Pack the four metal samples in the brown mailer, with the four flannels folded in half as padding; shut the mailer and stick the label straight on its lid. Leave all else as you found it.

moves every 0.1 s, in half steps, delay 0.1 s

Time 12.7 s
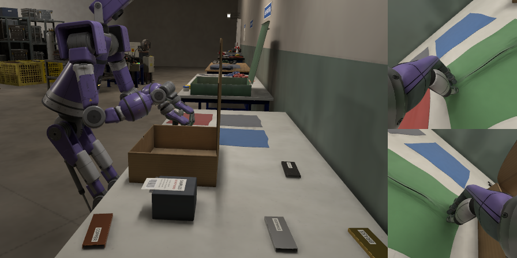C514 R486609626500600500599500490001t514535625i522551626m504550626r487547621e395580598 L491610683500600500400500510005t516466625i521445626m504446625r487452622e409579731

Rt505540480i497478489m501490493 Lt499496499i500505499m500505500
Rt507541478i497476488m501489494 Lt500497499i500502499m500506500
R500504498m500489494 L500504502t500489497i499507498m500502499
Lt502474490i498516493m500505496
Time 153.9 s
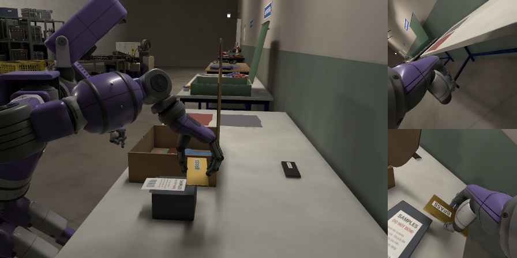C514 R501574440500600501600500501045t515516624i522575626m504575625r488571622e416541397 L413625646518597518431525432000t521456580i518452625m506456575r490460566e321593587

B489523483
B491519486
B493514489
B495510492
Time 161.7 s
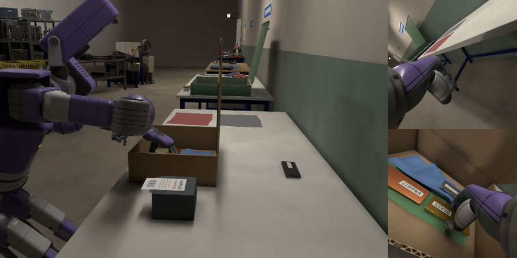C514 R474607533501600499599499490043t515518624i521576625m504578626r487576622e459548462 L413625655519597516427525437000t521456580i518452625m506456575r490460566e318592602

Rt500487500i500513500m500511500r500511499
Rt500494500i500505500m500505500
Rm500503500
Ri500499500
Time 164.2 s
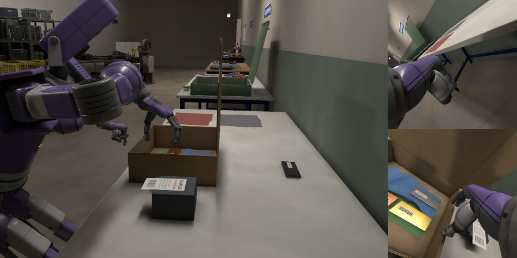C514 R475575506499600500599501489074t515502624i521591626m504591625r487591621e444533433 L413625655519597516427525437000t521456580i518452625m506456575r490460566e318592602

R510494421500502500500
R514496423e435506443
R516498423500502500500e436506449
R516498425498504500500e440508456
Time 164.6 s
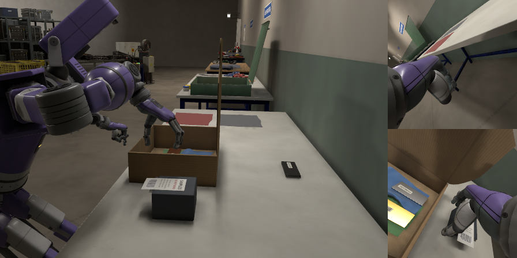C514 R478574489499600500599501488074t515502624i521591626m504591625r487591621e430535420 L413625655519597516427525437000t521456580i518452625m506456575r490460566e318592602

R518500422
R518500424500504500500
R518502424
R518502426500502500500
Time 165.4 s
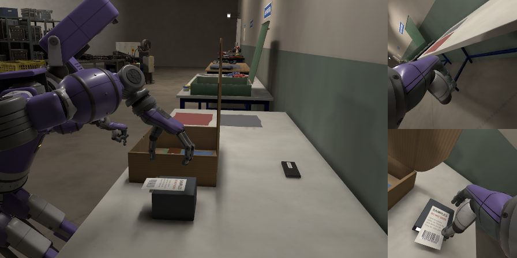C514 R485574457499600500599501484074t515502624i521591626m504591625r487591621e409540409 L413625655519597516427525437000t521456580i518452625m506456575r490460566e318592602

R528504426500504500500
R531506429500506498500
R537508433500506498500
R546510442500506500500
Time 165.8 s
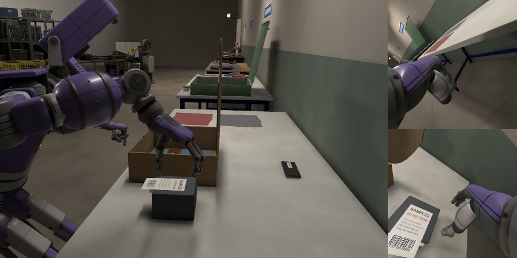C514 R493576440499600500598501480074t515502624i521591626m504591625r487591621e404541407 L413625655519597516427525437000t521456580i518452625m506456575r490460566e318592602

R557514455500506500500
R564518467498508498500
R562518475498508498500e545496515
R553514484500506500500e539494513
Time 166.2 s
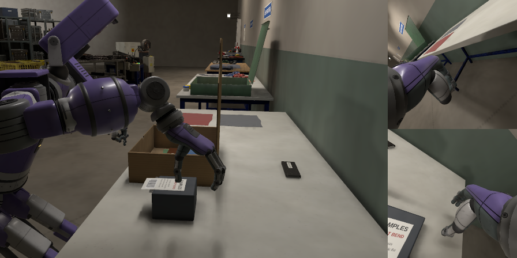C514 R506579431499600500597501475074t515502624i521591626m504591625r487591621e413541410 L414625655519597516427525437000t521456580i518452625m506456575r490460566e318592602

R541510489500504498500
R527508492498504498500
hold
R504502500
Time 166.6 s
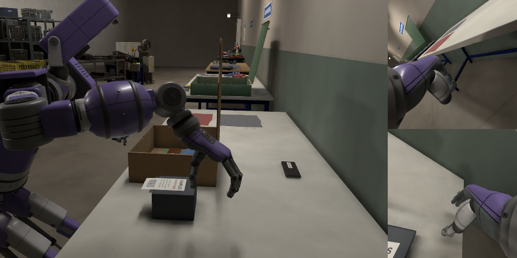C514 R512581430499600500596501472074t515502624i521591626m504591625r487591621e417540412 L414625655519597516427525437000t521456580i518452625m506456575r490460566e318592602

hold
R500500500
B501499501
B503495505
B506489510
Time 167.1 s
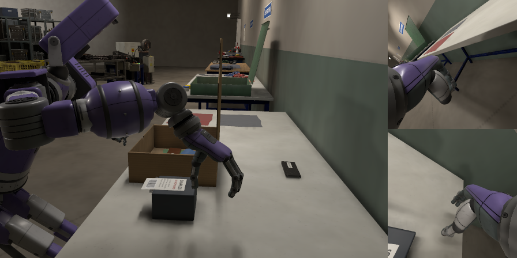C514 R513581430500600499596500473074t515502624i521591626m504591625r487591621e418541412 L413625654519597516427525437000t521456580i518452625m506456575r490460566e318592602

B509483516
B512477522
B515472527
B517469530
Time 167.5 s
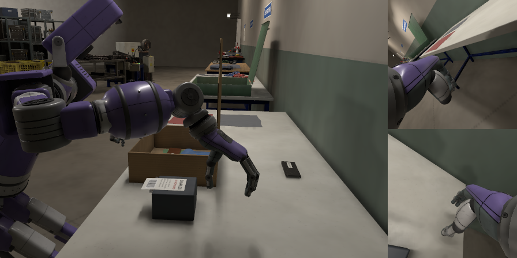C514 R523581431500600499598500478074t515502624i521591626m504591625r487591621e427541409 L412625650518597517430525433000t521456580i518452625m506456575r490460566e319592593

B519467532
B519466533
B519467532
B518469531
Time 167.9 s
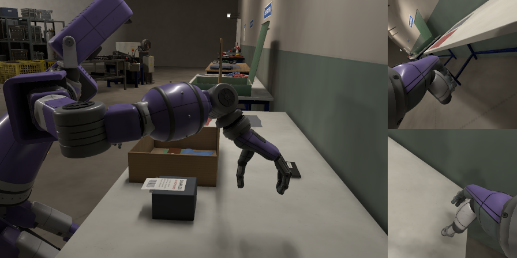C514 R542581434500600499599500488074t515502624i521591626m504591625r487591621e448541403 L410625641516597519437525426000t521456580i518452625m506456575r490460566e323592576

B516471528
B513475524
B511480519
B508486514
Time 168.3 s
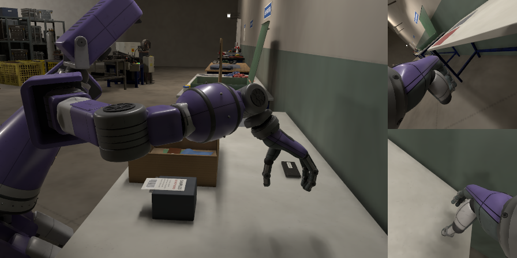C514 R557581438500600499600500496074t515502624i521591626m504591625r487591621e467541399 L409625633515597520443525421000t521456580i518452625m506456575r490460566e327592561

B504493508
hold
B500500500
B501499501
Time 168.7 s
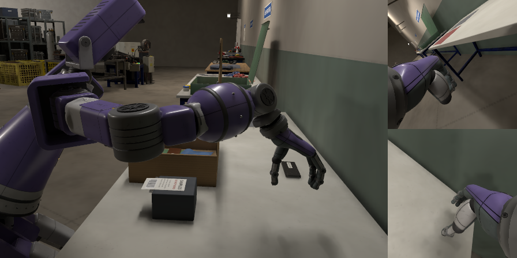C514 R561581439500600499600500498074t515502624i521591626m504591625r487591621e474541399 L408625632514597521445525420000t521456580i518452625m506456575r490460566e329592556

B501497502
B502496503
B502495504
B503495505
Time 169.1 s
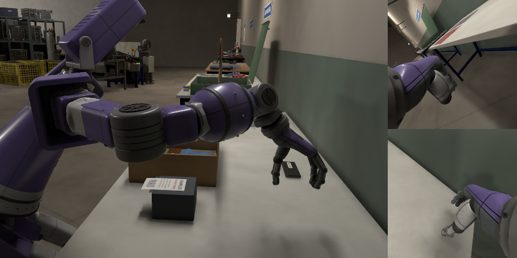C514 R562581440500600499600500499074t515502624i521591626m504591625r487591621e476541398 L408625631514597521446525420000t521456580i518452625m506456575r490460566e330592555

B503495505
B503494506
B503493506
B504493507
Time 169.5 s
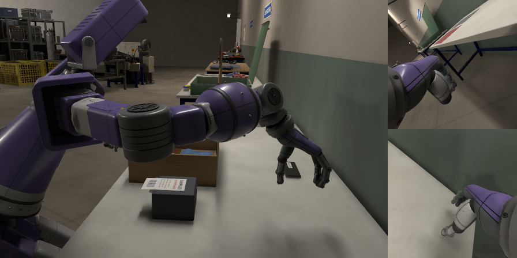C514 R565581441500600499600500500074t515502624i521591626m504591625r487591621e479541398 L408625630514597521447525419000t521456580i518452625m506456575r490460566e330592553

B504492508
B504492508
B505492508
B505491508
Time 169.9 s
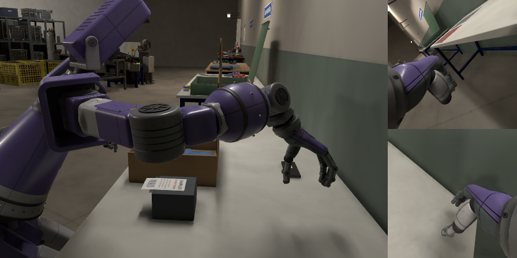C514 R569581442500600499600500502074t515502624i521591626m504591625r487591621e484541398 L408625628513597521449525418000t521456580i518452625m506456575r490460566e332592549

B505491508
B505491509
B505491509
B505491509
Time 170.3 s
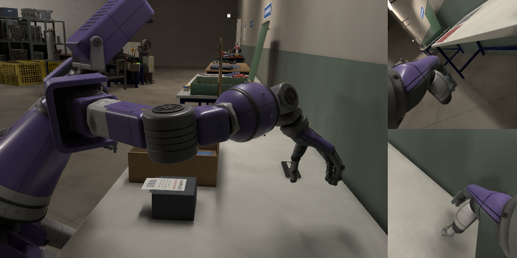C514 R575581445500600499600500505074t515502624i521591626m504591625r487591621e491541397 L408625625513597522451525416000t521456580i518452625m506456575r490460566e335592544

B505490509
B505490509
B504491509
B504492508
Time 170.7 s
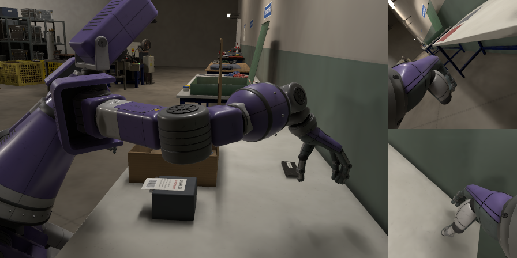C514 R579581446500600499600500508074t515502624i521591626m504591625r487591621e496541397 L408625622512597522454525415000t521456580i518452625m506456575r490460566e337592540

B505492508
B505492508
B504492508
B503493507
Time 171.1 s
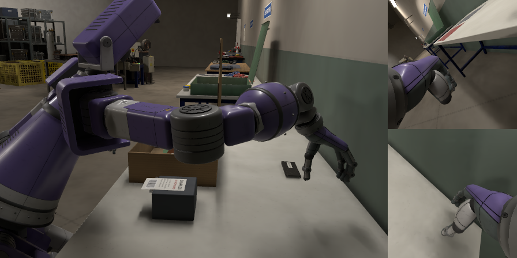C514 R584581449500600499599500510074t515502624i521591626m504591625r487591621e502541397 L408625620511597522456525414000t521456580i518452625m506456575r490460566e339592536

B503493506
B503494505
B503495505
B503496505
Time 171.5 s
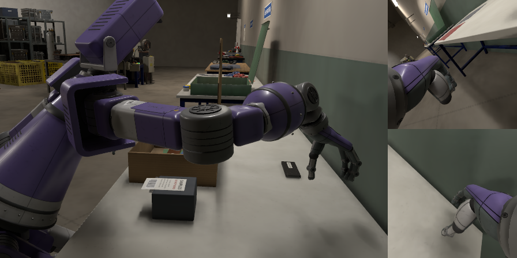C514 R587581450500600499599500512074t515502624i521591626m504591625r487591621e506541397 L408625619511597523457525413000t521456580i518452625m506456575r490460566e340592533

B502496504
B502497503
B501498502
B501498501
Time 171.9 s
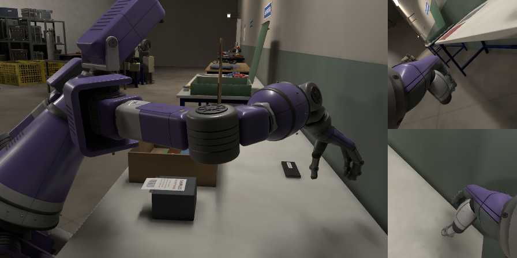C514 R589581451500600499599500513074t515502624i521591626m504591625r487591621e509541398 L408625618511597523458525413000t521456580i518452625m506456575r490460566e341592531

hold
hold
hold
hold
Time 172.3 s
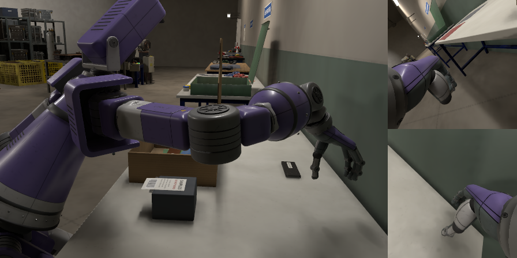C514 R589581451500600499599500513074t515502624i521591626m504591625r487591621e509541397 L408625618511597523458525413000t521456580i518452625m506456575r490460566e342592531

hold
hold
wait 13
R501504514
R500508530502498500500
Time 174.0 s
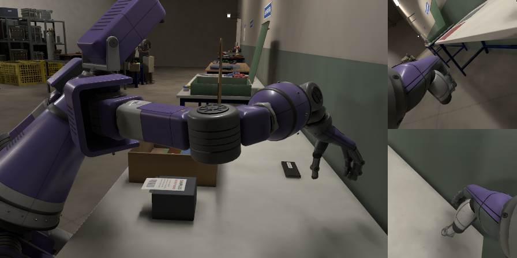C514 R589581452500600499599500513074t515502624i521591626m504591625r487591621e510541398 L408625617511597523458525413000t521456580i518452625m506456575r490460566e342592531

R502512546504496502500
R500514556506496502500
R501514560506498500500
R501514562504496500500
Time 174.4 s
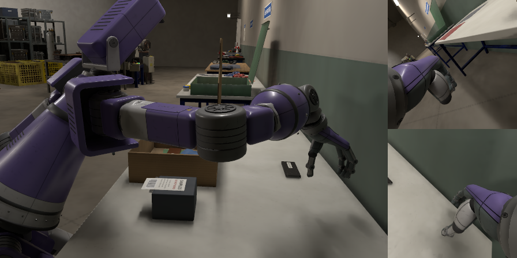C514 R589584464499600503599500516074t515502624i521591626m504591625r487591621e514541403 L408625617511597523458525413000t521456580i518452625m506456575r490460566e342592531

R503514560504496500500
R503514560506496500500
R501514560506496502500
R501514558504498502500e519498535
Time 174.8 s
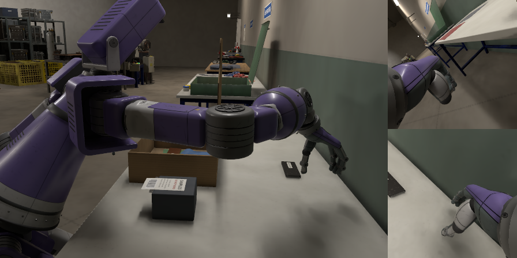C514 R590587477498600507598500519074t515502624i521591626m504591625r487591621e519543410 L408625617511597523458525413000t521456580i518452625m506456575r490460566e342592531

R501514560504498500500
R501514560
R501516560502498500500
R499514562
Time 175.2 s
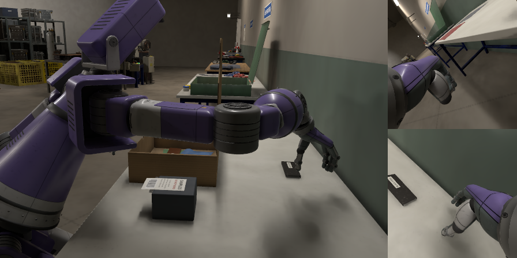C514 R590590491498600509598500520074t515502624i521591626m504591625r487591621e523543419 L408625617511597523458525413000t521456580i518452625m506456575r490460566e342592531

R499514560502500500500
R499512560
R499512562e514500549
R499514560500502498500
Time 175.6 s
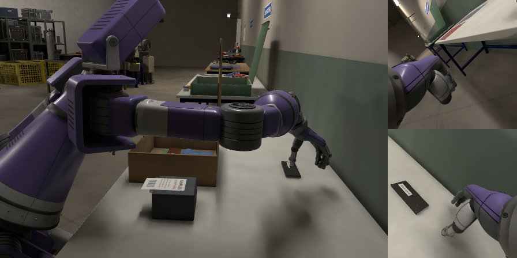C514 R589593504498600509598500520074t515502624i521591626m504591625r487591621e526544430 L408625617511597523458525413000t521456580i518452625m506456575r490460566e342592531

R499512560
R497512560500502498500
R497512560
R499512560
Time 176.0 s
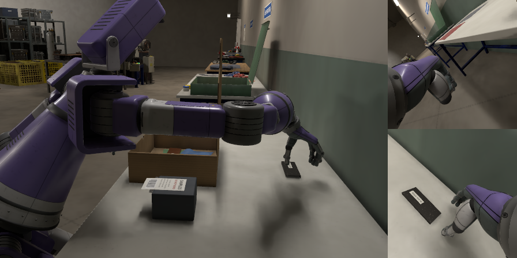C514 R589596516499600509598499519074t515502624i521591626m504591625r487591621e528545439 L408625618511597523458525413000t521456580i518452625m506456575r490460566e342592531

R498512556500502498500
R498512550
R499508538e499498536
R498506528
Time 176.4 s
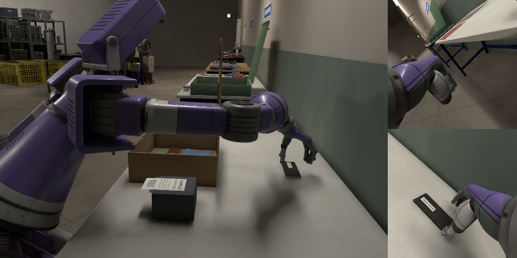C514 R589598527500600509598499518074t515502624i521591626m504591625r487591621e529547451 L408625618511597523458525413000t521456580i518452625m506456575r490460566e342592531

R499502514
hold
hold
R500504504
R501510512
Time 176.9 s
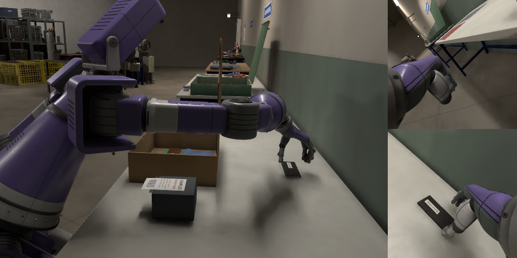C514 R589599530500600509598498518074t515502624i521591626m504591625r487591621e528547455 L408625617511597523458525413000t521456580i518452625m506456575r490460566e342592531

R501514518
R502518522
R504522522
R502524520
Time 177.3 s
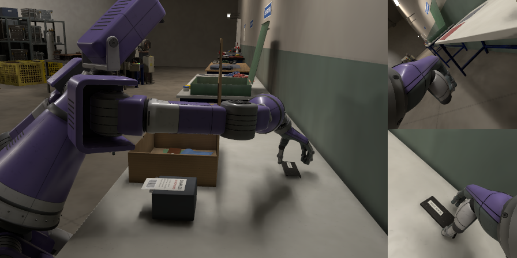C514 R589602534500600509598498518074t515502624i521591626m504591625r487591621e528548458 L408625618511597523458525413000t521456580i518452625m506456575r490460566e342592531

R501526512
R500526506
R500522504
R498516502
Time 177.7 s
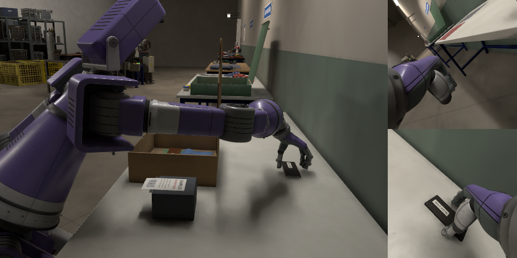C514 R589607537500600509598499518074t515502624i521591626m504591625r487591621e527551462 L408625618511597523458525413000t521456580i518452625m506456575r490460566e342592531

hold
R500502500
hold
hold
Rt500503500i500498500m500497500r500497500
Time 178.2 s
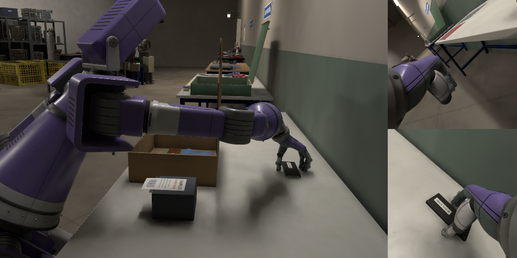C514 R589610537500600509598498518074t515502624i521591626m504591625r487591621e527553463 L408625618511597523458525413000t521456580i518452625m506456575r490460566e342592531

Rt500505500i500496500m500495500r500494500
hold
Rt500505500i500496500m500495500r500495500
Rt500504500i500496500m500495500r500495500
Rt500504500i500496500m500495500r500495500
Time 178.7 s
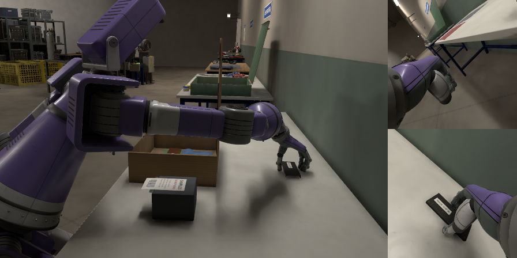C514 R589610537500600509598498518063t515508624i521587626m504585626r487585621e527552463 L408625618511597523458525413000t521456580i518452625m506456575r490460566e342592531

Rt500504500i500496500m500495500r500495500
Rt500504500i500496500m500495500r500495500
Rt500504500i500496500m500495500r500495500
Rt500504500i500495500m500495500r500495500
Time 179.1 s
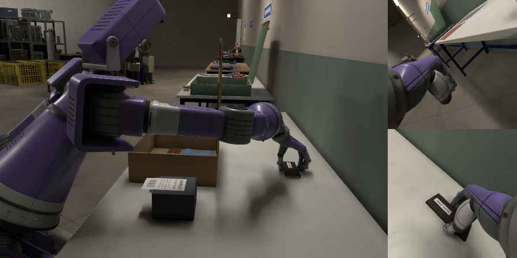C514 R589610537500600509598498518054t515512624i521583626m504580626r487579621e527552463 L408625618511597523458525413000t521456580i518452625m506456575r490460566e342592531

Rt500504500i501500500m500494500r500495500
Rt500499500m500494500r500495500
Rt500503500i500498500m500499500r500498500
Rt500511499i499493500m500498499
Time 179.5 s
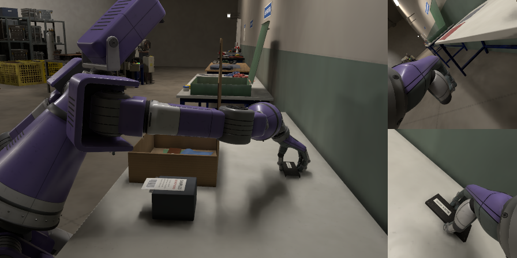C514 R589609537500600509598498518050t515513625i521582626m504575626r487573621e527552463 L408625618511597523458525413000t521456580i518452625m506456575r490460566e342592531

Rt501520497i499489499m500496498
Rt501522496i500489498m500494498
Rt501522496i500487498m500492498r500499500
Rm500491498r500498500
